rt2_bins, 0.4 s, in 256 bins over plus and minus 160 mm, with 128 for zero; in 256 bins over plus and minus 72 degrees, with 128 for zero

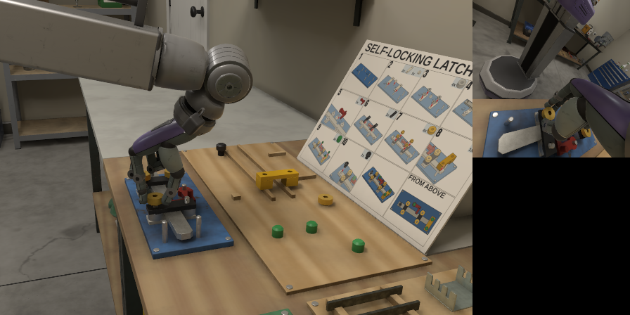R 358 501 50, 0 0 -100, -90 -44 0, 19, tips 14 30 122, 24 63 123, 6 64 123, -8 28 64, -17 31 56. Base. Camera 920 86 376, -64 68 -35, 72 69 3

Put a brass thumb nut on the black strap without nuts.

0 128 128 128 128 128 59 242 128 128 128 128 128 128 128 128 128 128 128 128 128 128 128 128 128 128
